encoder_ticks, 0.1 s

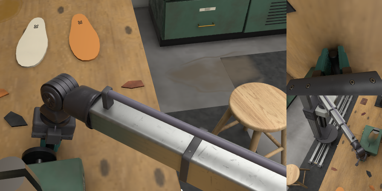R joints 41 190 190 12 -76 -132, 696 -512 904, 31 -1 -95, -95 1 -31, 20. Torso joints 608. Camera 552 46 1621, -12 -68 -72, -99 17 0
2514,190,190,2183,1183,549,20,608

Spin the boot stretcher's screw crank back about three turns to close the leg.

2528,181,181,2223,1215,525,18,607
